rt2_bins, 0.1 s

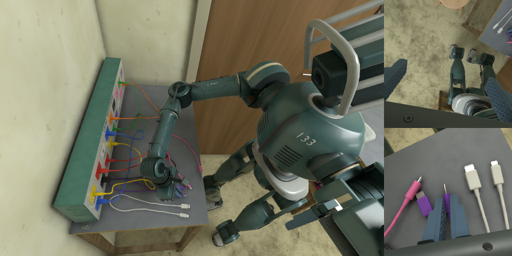R 414 -15 15, -43 21 -88, 43 90 0, 8. L 339 279 445, 0 0 -100, 0 -100 0, 110. Base. Camera 560 215 740, -33 -56 -76, -93 34 15

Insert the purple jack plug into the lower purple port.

0 129 126 139 129 127 125 255 128 128 128 128 128 128 0 128 128 128
